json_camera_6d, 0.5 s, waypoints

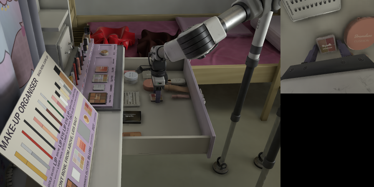R 78 11 1347, -1 82 58, -9 -58 81, 63. Base. Camera 804, 2 -81 -58
{"arm": {"position": [0.078, 0.011, 1.347], "rotation": [-0.996, 0.041, -0.082, -0.090, -0.577, 0.812], "gripper": 0.063}, "base": [0.000, 0.000, 0.000]}

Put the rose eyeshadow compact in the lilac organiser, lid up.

{"arm": {"position": [0.078, 0.010, 1.346], "rotation": [-0.995, 0.044, -0.089, -0.099, -0.575, 0.812], "gripper": 0.057}, "base": [0.000, 0.000, 0.001]}
